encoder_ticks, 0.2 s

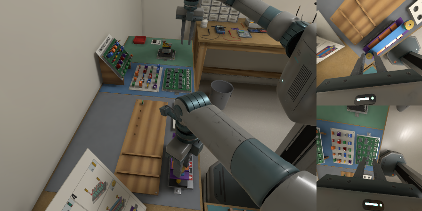R joints 105 54 -87 107 -77 101 -39, 557 -316 235, 1 1 -100, -100 -7 -1, 28. L joints 110 63 -111 119 -84 83 -153, 509 353 107, 0 0 -100, -47 -89 0, 33. Torso joints 653. Base. Camera 539 695 669, 11 -74 -67, -98 -17 3
3248,2665,1058,3271,1175,3201,1605,28,3296,2761,784,3402,1095,2988,303,33,653,0,0,2048

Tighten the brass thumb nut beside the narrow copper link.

3248,2665,1058,3271,1175,3202,1605,28,3296,2761,784,3402,1095,2988,301,40,653,0,0,2048
